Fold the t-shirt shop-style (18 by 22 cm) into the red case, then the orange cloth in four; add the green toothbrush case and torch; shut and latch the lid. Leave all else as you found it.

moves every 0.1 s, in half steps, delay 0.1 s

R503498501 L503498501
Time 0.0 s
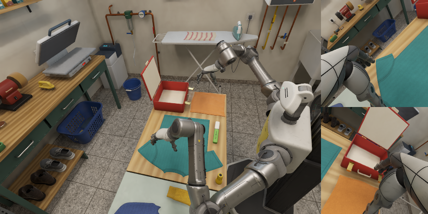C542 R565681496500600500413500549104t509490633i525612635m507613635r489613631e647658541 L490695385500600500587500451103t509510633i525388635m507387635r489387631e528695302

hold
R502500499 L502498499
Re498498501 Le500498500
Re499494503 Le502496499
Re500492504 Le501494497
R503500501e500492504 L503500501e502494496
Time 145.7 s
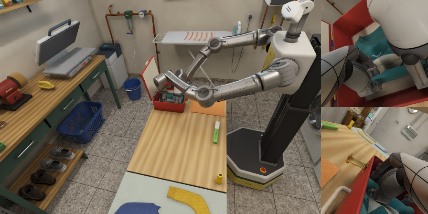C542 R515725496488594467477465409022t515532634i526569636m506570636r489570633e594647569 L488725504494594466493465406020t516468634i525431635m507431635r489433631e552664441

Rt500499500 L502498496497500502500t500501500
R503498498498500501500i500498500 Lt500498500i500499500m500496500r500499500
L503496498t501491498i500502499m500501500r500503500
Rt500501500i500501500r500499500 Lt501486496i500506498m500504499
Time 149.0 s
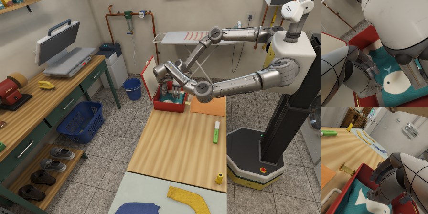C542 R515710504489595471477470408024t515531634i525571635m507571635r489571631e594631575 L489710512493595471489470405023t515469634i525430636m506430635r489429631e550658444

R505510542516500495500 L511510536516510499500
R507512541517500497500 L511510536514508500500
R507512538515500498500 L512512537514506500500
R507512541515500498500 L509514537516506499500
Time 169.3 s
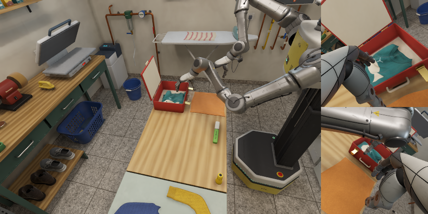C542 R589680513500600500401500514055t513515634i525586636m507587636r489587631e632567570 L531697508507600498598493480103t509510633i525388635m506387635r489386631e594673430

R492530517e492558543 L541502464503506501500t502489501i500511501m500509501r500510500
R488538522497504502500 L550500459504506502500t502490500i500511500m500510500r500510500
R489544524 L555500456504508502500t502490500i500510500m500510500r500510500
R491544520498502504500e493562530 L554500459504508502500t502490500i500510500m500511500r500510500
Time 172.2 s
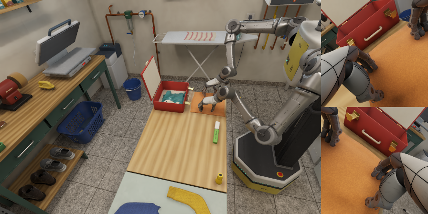C542 R580731525497600494402498520054t513515634i525585636m507586635r489586631e629625587 L567731484501600507593502463054t513484634i525414636m506414635r489413631e628699392

Rt501505500i500494500m500495500r500495500 Li500505500m500505500r500505500
Rt501505500i500493499m500495500r500495500 Lt501496500i500506500m500505500r500505500
Ri500493499m500495500r500495500 Lt501496500i500506500m500505500
Rt501505500i500494500m500495500r500495500 Lt501496500i500506500m500505500r500504500
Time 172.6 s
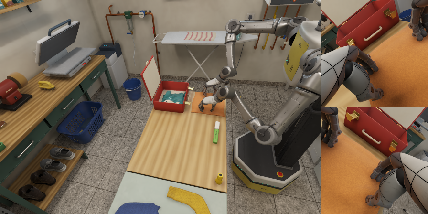C542 R580731525497600494402498520042t514520634i525577635m507580635r489579631e629625587 L567731484501600507593502462044t513481634i525421636m506420635r489420631e628699393

Rt501505500i500495500m500495500r500495500 Lt501495500i500507500m500505500r500504500
Rt501506500i500495500m500495500r500495500 Lt501495500i500507500m500505500r500504500
Rt501506500i500494500m500495500r500495500 Lt501495500i500507500m500505500r500504500
Rt501506500i500495500m500495500r500495500 Lt501495500i500507499m500505500r500504500
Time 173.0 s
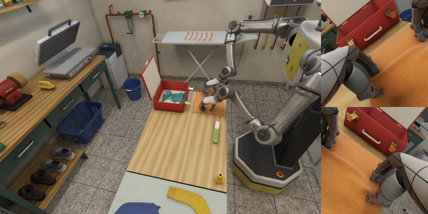C542 R580731525497600494402498520032t514524635i525570635m507574635r489573631e629625587 L567731484501600507593502462033t514477634i525429636m506426635r489425631e628699393

Rt501506500i500495500m500495500r500495500 Lt501495500i500507499m500505500r500504500
Rt501507500i500494500m500495500r500495500 Lt501494500i500507500m500505500r500504500
Rt501507500i500494500m500495500r500495500 Lt501494500m500505500r500504500
Rt501507500i500494500m500495500r500495500 Lt501494500i500506500m500505500r500504500
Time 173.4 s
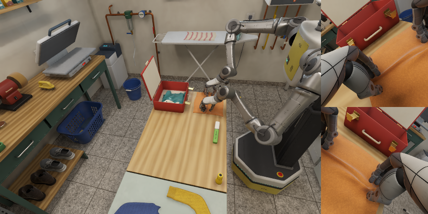C542 R580731525497600494402498520021t515529635i525564636m507568635r489567631e629625587 L567731484501600507593502462021t515472635i525436636m507433635r489430631e628699393

Rt501508499i500493499m500495500r500495500 Lt501494500i500507499m500505500r500504500
Rt501508499i500493499m500495500r500495500 Lt501494500i500507499m500505500r500504500
Rt501508499i500493499m499495500r500495500 Lt501494500i499507499m500505500r500504500
Rt501503499m499494500r500494500 Lt501493500i499506499m500505500r500504500
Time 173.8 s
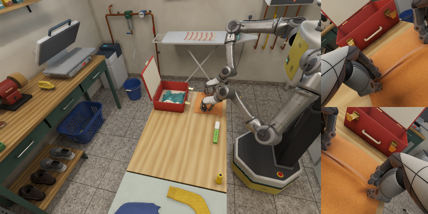C542 R580731525497600494402498520010t516534635i526558636m507563636r489560632e629625587 L567731484501600507593502462010t516467635i526442636m507438635r489435631e628699393

Ri499494499m500494500r500494500 Lt501495500i499507499m500506500r500504500
Rm500494499r500494500 Lt500498499m500506499r500504500
Rm500493499 Li499503499m500507499r500504500
Ri499496499 Lm500507499r500504500
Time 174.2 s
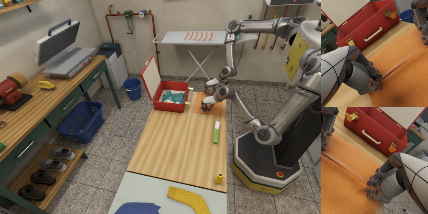C542 R580731525497600494402498520007t516533635i526555636m507558636r489554632e629625587 L567731484501600507593502463006t516466636i526445636m507442636r489439631e627699393

Rt501507499m500498499 Lt501490498i499504498m499502498r500506500
Rt502515496i498493497m499497498 L502504499500500500500t502484496i498507497m499503497r500507500
Rt502522494i497490496m499495497 Lt503477494i497510496m499504497
Rt503523493i497489495 L501502497t503477493i497510496m500505497
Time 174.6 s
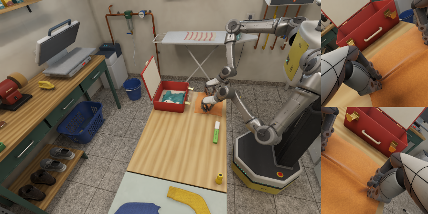C542 R580731525497600494402498520005t516533635i525552635m506556636r489552632e629625587 L567731484500600507593502462003t516466635i525448635m506444635r489447631e628699393

Rt502522493i497490496m500494497 Lt502478493
Rt502522493 Lt502479493
Rt502521493 Lt502479493
Rt502521493 Lt502479493
Rt502521493 Lt502479493
Rt502521493 Lt502479493
Rt502521493 Lt502479493
Rt502521493 Lt502479493
Rt502521493 Lt502479493
Rt502521493 Lt502479493
Rt502521493 Lt502479493
Rt502521493 Lt502479493
Rt502521493 Lt502479493
Rt502521493 Lt502479493
Rt502521493 Lt502479493
Rt502521493 Lt502479493
Rt502521493 Lt502479493
Rt502521493 Lt502479493
Rt502522493 Lt502479493
Rt502522493 Lt502479493
Rt502522493 Lt502479493
Rt502522493 Lt502479493
Rt502522493 Lt502479493
Rt502522493 Lt502479493
R501502502t502522493 Lt502479493
R501496502t502522493 L502496499t502479493
R503486501t502522493i497489495 L502486499t502479493
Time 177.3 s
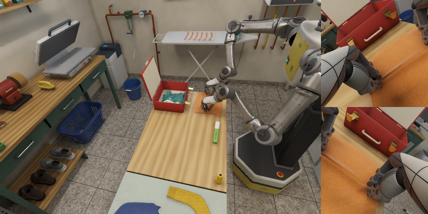C542 R580731525497600494402498520004t516534635i525553635m507556636r489552632e629625587 L567731484501600507593502462002t516464635i524447635m507443635r489449631e628699393

R503474501t502522493 L501474497t502479493
R503462501t502521493e499468503 L501462497t502479493
R503460501t502521493e498464501 L502458499t502479493
R503460501t502521493e499468503 L502458499t502479493
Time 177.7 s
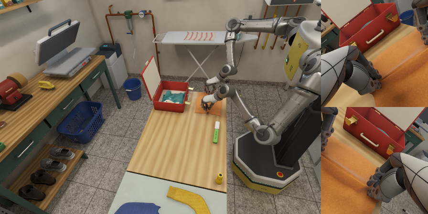C542 R580726525497600494402498520004t516535635i526554635m507556636r489552632e629621588 L567726484501600507593502463002t516464635i524447635m507443635r489449631e626698393

R503462501t502521493e503470505 L502460499t502479493e481488503
R501458502t502521493e502466503 L502460499t502479493e481484503
R501460502t502521493e502464503 L500460500t502479493
R501462502t502521493e503470501 L502462499t502479493
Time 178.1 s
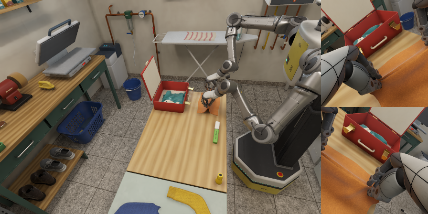C542 R580718525497600494402498521004t516535635i526554635m507556636r489552632e629613589 L567718484500600508593503463002t516464635i524447635m507443635r489449631e623696393

R500460500500500500500t502521493e504470502 L500458500t502479493
R498460501t502521493e504466502 L498460501t502479493
R498460501t502521493e504464502 L498460501t502479493
R498462501t502521493e503470498 L500462500t502479493
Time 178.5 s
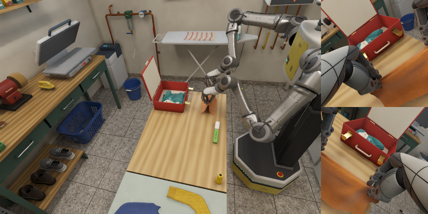C542 R579710525497600494402498521004t516535635i526554635m507556636r489552632e630607590 L567710484500600507593502463002t516464635i524447635m507443635r489449631e619693394

R500468500t502521493e503476498 L500468500t502479493
R503476501t502521493e504478502 L500478500t502479493
R503486501t502521493 L500486500t502479493
Rt502521493 Lt502479493
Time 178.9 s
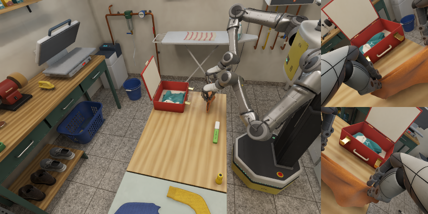C542 R579703525497600494402498521004t516535635i526554635m507556636r489552632e631601590 L566703484501600507593502463002t516464635i524447635m507443635r489449631e616691395

Rt502521493 Lt502479493
Rt502521493 L502498499t502479493
Rt502521493 Lt502479493
Rt502521493 Lt502479493
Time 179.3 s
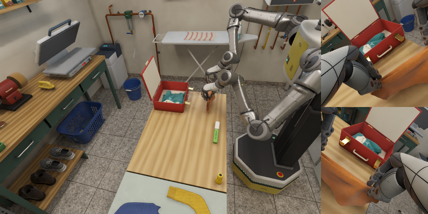C542 R579703525497600494402498521004t516535635i526554635m507556636r489552632e631600590 L566703484501600507593502463002t516464635i524447635m507443635r489449631e616691396

Rt502521493 Lt502479493
Rt502521493 Lt502479493
Rt502521493 Lt502479493
Rt502521493 Lt502479493
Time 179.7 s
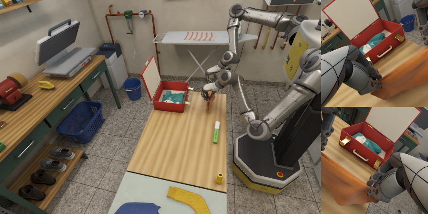C542 R579703525497600494402498521004t516535635i526554635m507556636r489552632e631600590 L566703484501600507593502463002t516464635i524447635m507443635r489449631e616691396

Rt502521493 Lt502479493
Rt502521493 Lt502479493
Rt502521493 Lt502479493
Rt502521493 Lt502479493
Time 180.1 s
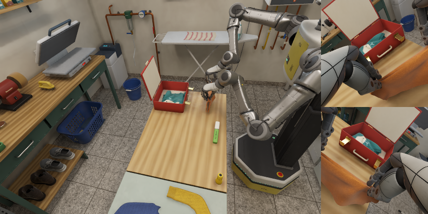C542 R579703525497600494402498521004t516535635i526554635m507556636r489552632e631600590 L566703484501600507593502463002t516464635i524447635m507443635r489449631e616691395

Rt502521493 Lt502479493
Rt502521493 Lt502479493
Rt502521493 Lt502479493
Rt502521493 Lt502479493
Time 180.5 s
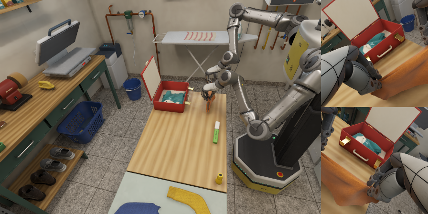C542 R579703525497600494402498521004t516535635i526554635m507556636r489552632e631600590 L566703484501600507593502463002t516464635i524447635m507443635r489449631e616691395

Rt502521493 Lt502479493
Rt502521493 Lt502479493
Rt502521493 Lt502479493
Rt502521493 Lt502479493
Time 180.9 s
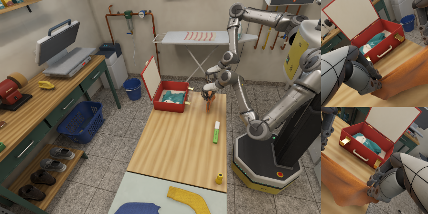C542 R579703525497600494402498521004t516535635i526554635m507556636r489552632e631600590 L566703484501600507593502463002t516464635i524447635m507443635r489449631e616691395

Rt502521493 Lt502479493
Rt502521493 Lt502479493
Rt502521493 Lt502479493
Rt502521493 Lt502479493
Rt502521493 Lt502479493
R500498500t502521493 L500498500t502479493
R490498499t502521493 L490498499t502479493
R478498499t502521493 L480498498t502479493
R464498499t502521493 L463498497501500502500t502479493
